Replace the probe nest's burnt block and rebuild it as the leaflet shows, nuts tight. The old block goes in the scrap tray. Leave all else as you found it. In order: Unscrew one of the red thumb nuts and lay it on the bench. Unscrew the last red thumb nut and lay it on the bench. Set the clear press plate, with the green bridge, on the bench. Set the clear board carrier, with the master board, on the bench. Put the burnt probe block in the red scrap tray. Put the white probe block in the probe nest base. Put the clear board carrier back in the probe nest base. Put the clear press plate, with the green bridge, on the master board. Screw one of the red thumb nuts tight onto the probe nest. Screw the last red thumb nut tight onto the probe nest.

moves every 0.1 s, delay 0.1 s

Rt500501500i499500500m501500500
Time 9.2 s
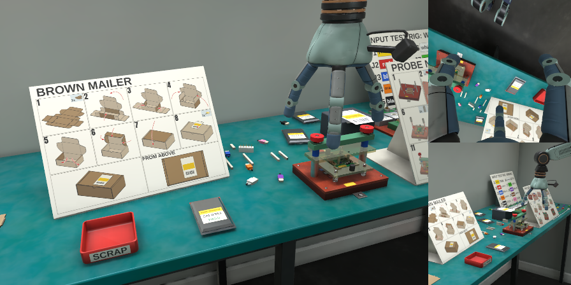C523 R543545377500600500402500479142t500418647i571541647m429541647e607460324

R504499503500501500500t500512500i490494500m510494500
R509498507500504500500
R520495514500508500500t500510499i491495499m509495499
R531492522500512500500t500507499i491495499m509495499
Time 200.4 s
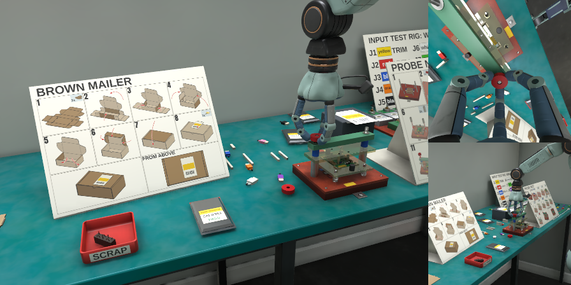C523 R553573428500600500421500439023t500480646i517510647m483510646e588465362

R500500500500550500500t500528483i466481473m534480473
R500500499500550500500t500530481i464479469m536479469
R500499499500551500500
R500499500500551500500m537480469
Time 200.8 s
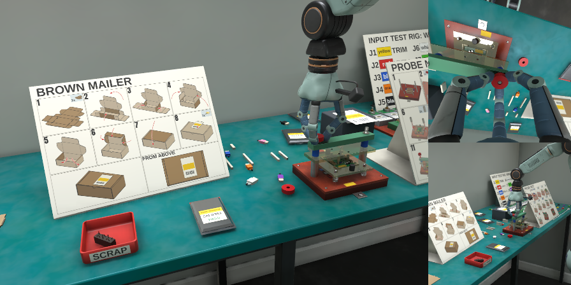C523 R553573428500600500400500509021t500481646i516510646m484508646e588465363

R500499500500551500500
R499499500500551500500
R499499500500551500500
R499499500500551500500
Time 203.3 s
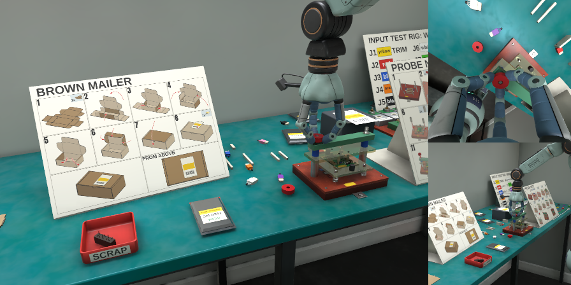C523 R553573427501600500588500547021t500482645i518509646m486509645e588465362

R500499500500500501500t500508497i487495495m510493495
R500498500t500499500i501500500m499501500
R500497500t500497500i502501500m498501500
R500492500t500496500i503502500m496502500
R499485500t500492500i505504500m491504500
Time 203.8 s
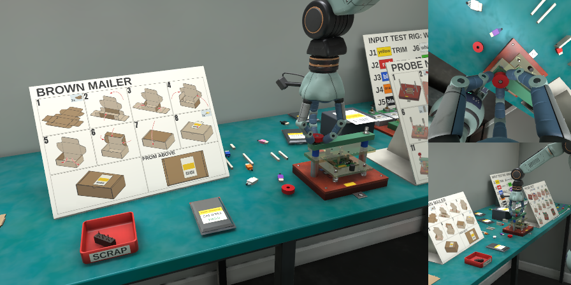C523 R553573427500600500588500547026t500479646i521510647m484510646e588464362

R496480499t500492500
R493478497500497500500t500496501i502503500
R491484496500481500500m498501501
R490492496500463500500
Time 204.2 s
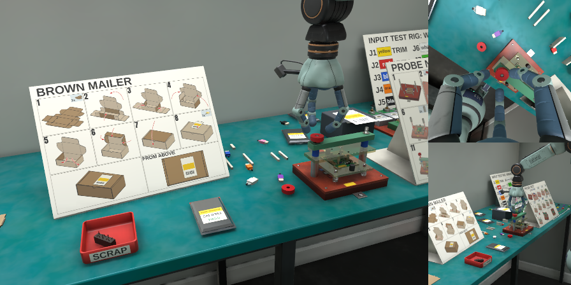C523 R552565426500600500588500548041t500471646i525513647m476514646e590463359

R488497496500451500500
R486499495500445500500
R485500493500443500500
R484502492500442500500
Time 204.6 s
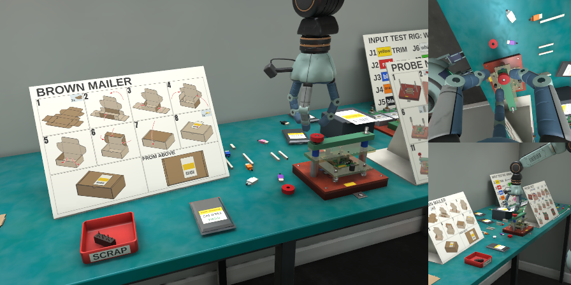C523 R547563424500600500539500592041t500472647i525514647m475514647e589463358

R484504493500443500500
R484506494500445500500
R486509495500453500500
R489513495499464500500
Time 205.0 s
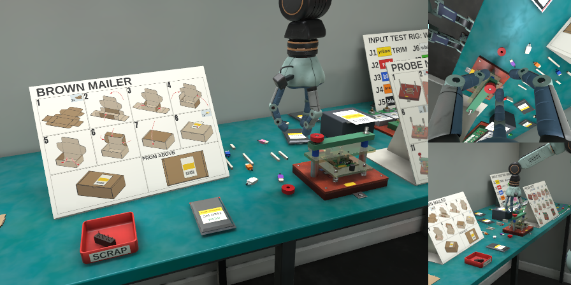C523 R540564421500600500455500589041t500472647i525514647m475514647e587464359

R493524496499479500500
R496536498
R498544499
R499546500
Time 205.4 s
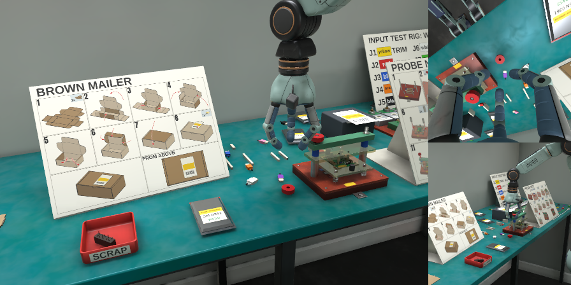C523 R536574420501600499427501568041t500472647i525514647m475514647e583466364

R500537500
R500524500
R501513499
R500506499
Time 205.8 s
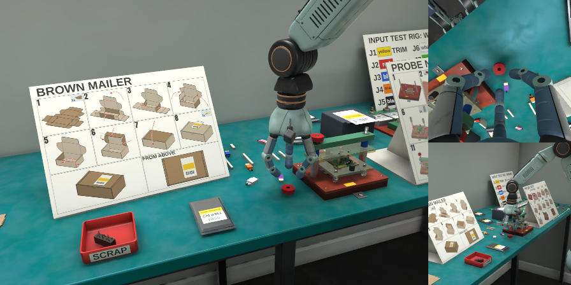C523 R536590420500600499427501569041t500472647i525514647m475514647e578470371

R500503500
hold
hold
R500499500
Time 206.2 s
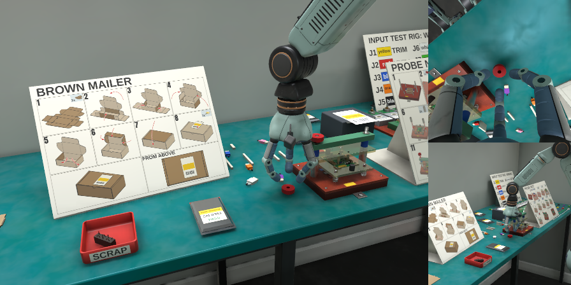C523 R536592420500600500428501569041t500472647i525514647m475514647e577470372

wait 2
R500507499
R500514499
R500518499
R500519499
